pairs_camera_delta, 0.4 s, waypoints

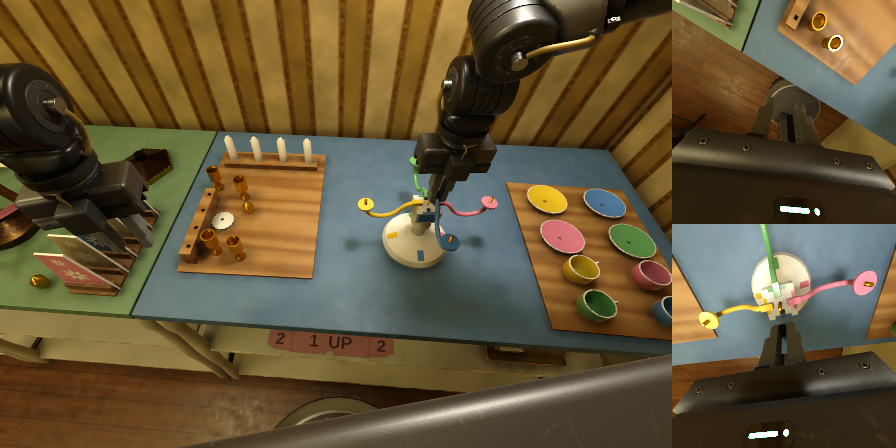R 186 -55 572, 0 60 80, 100 -2 1, 9. L -290 23 442, 1 60 80, 97 -20 14, 28. Base. Camera 1379, 0 -60 -80

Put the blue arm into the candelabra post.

R: position x=+0 y=+12 z=+16 rotation rx=+0.0 ry=-0.1 rz=+0.0 grip=-9 | L: position x=+0 y=+0 z=+0 | base forward=+0 left=+0 turn_left=+0.0
